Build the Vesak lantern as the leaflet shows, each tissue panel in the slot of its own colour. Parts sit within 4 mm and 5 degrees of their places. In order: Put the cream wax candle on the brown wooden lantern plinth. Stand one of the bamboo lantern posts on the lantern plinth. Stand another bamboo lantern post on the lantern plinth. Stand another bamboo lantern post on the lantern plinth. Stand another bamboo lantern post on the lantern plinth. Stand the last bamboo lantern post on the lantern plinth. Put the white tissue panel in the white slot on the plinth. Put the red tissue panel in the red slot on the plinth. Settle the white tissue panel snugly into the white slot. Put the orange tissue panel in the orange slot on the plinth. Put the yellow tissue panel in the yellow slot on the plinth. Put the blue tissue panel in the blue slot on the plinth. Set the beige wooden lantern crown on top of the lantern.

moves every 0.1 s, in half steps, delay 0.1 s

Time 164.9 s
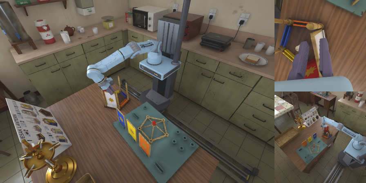C543 R452665423549586485472499404021e490611482

R505442449494526505507
R506462435490532505500
R503478429490536505500
R503492427490538505500
R503500427490536505500
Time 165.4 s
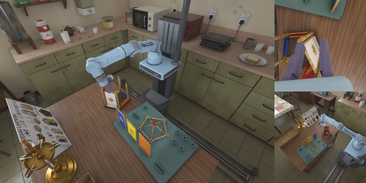C543 R453652410541586470451493413028e491610481

R503506429491536507500
R502510432491536507500
R503510443490530505500
R500508460492520505500
R500506478496510502500
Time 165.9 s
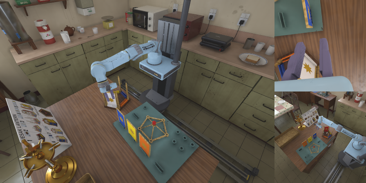C543 R454653392524585453427485434028e495614478

hold
hold
hold
hold
hold
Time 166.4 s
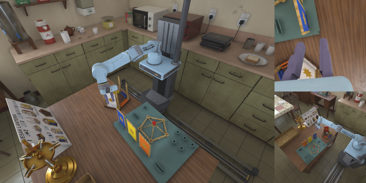C543 R454654389521585451424483438028e495616477

B500502500
B500509500
B500520500
B500531500
B500541500
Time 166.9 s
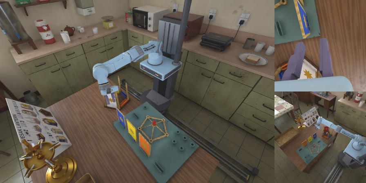C543 R456654387521584451424483438028e498616474

B500548500
B500555500
B500560500
B500563500
B500563500
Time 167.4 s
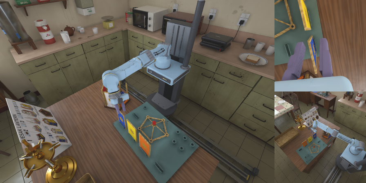C543 R476654367521585451424483437028e517616455

B500562500
B500560500
B500555500
B500549500
B500541500
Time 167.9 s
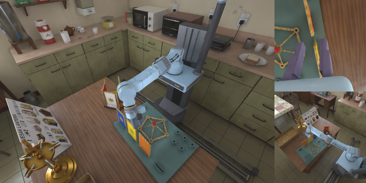C543 R499654343521585451424483437028e540616430

B500532500
B500522500
B500511500
hold
hold
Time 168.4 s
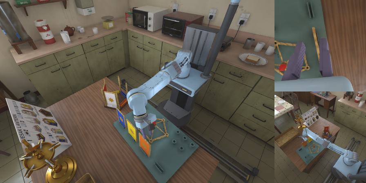C543 R510654331521585451424483437028e551616419

hold
hold
hold
hold
hold
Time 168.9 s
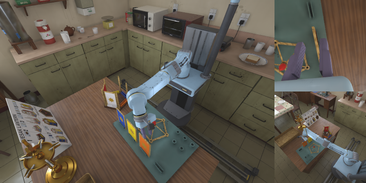C543 R510654332521585451424483437028e551616419

hold
hold
R500510502
R500520502
R500524502
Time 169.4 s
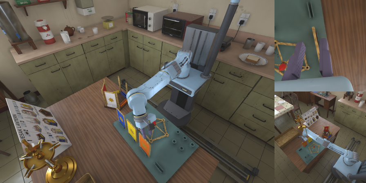C543 R510655332521585451424483437028e551616419

R498522502
R498512502
hold
hold
hold
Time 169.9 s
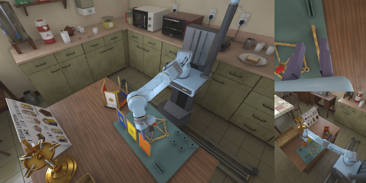C543 R510659332521585451424483437028e553616418

hold
hold
hold
hold
hold
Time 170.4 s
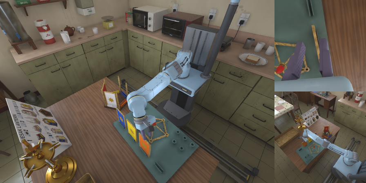C543 R510659332521585451424483437028e553616418

R505518491502500500500
R511536485
R509546485
R507544491502502498500
R506540497
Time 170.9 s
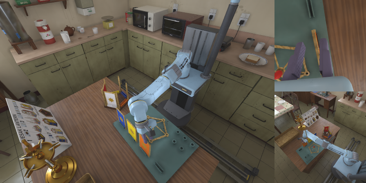C543 R511666330521585452424484437028e552621417

R506534503502500498500
R511514507504500496500
R511504509507500491500
R511500509507500491500
R509502509505500493500
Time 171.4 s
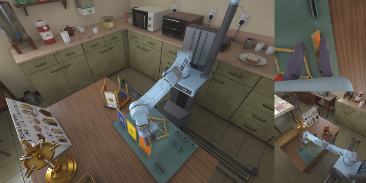C543 R513672330525586455423489437028e552624417

R509500505504500496500
hold
hold
R500500500500500500479
hold
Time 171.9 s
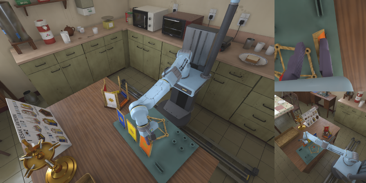C543 R515672332528586457422494437028e552624417

hold
hold
hold
R500500500500500500497
hold
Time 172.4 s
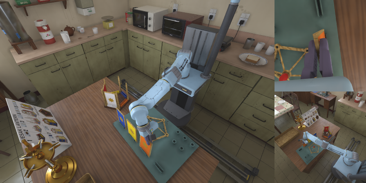C543 R515672332528586457422494437005e552624417

hold
hold
hold
hold
hold
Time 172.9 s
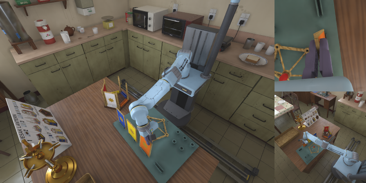C543 R515672332528586457422494437004e552624417

R498500502
hold
hold
hold
hold
